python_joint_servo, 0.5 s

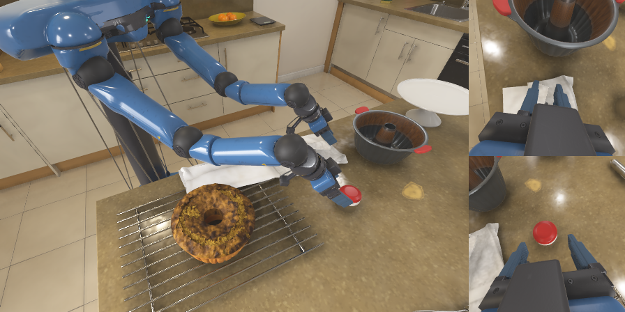R joints 8 59 54 23 -76 -32, 850 -236 87, 62 30 -72, 43 -90 0, 82. L joints -23 62 46 -27 -79 42, 811 11 68, 60 23 -77, 35 -94 -1, 32. Torso joints 560. Camera 745 -711 614, -28 67 -69, 93 35 -4
right.servo_j([0.137, 1.029, 0.944, 0.405, -1.318, -0.552])
right.gripper.move(0.082)
left.servo_j([-0.404, 1.081, 0.809, -0.472, -1.377, 0.732])
left.gripper.move(0.032)
torso.move(0.560)

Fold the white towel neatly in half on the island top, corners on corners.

right.servo_j([0.137, 1.028, 0.944, 0.406, -1.317, -0.552])
left.servo_j([-0.399, 1.087, 0.756, -0.478, -1.336, 0.757])
